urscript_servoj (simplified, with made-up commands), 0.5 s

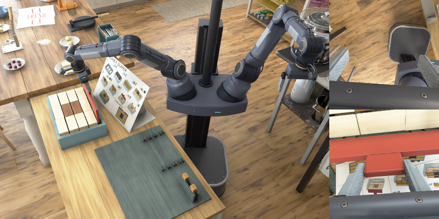R joints 37 34 -69 72 28 81 -36, 138 -666 243, -10 15 -98, -89 -46 2, 59. L joints 0 -1 0 84 -20 97 -2, 363 329 456, 0 0 -100, 0 -100 0, 110. Torso joints 573. Base. Camera 1408 -217 1314, -72 -1 -70, -4 100 2
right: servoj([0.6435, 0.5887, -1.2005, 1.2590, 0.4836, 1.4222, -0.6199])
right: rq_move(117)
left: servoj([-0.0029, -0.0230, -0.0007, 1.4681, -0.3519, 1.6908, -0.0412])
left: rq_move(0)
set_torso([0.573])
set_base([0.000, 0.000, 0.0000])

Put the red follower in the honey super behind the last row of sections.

right: servoj([0.6569, 0.6069, -1.1841, 1.2734, 0.4961, 1.3928, -0.6246])
right: rq_move(139)
set_base([0.000, 0.000, 0.0001])
